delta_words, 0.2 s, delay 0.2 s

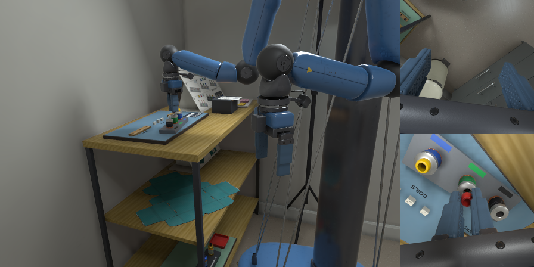R -126 244 1144, 0 100 0, 58 0 -82, 15. L 155 260 588, 0 100 0, 24 0 -97, 94. Base. Camera 1200, -1 30 95, 100 5 0

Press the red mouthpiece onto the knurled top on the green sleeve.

R down 3 tipaway 0 close 15 L right 0 B500500500
